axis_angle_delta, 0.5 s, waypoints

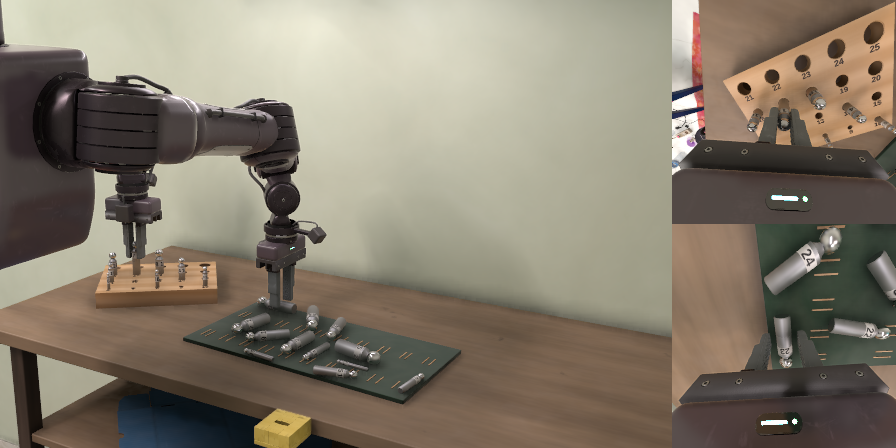R 615 -130 38, 0 0 -100, -100 1 0, 37. L 591 226 83, 0 0 -100, 18 -98 0, 16. Base. Camera -659 -928 586, 85 45 -25, 47 -88 2

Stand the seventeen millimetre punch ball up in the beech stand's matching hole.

right position: 0.0 0.0 -1.0
left position: 0.1 0.0 -1.4; gripper: 0.0
base: 0.0 0.0 0.0
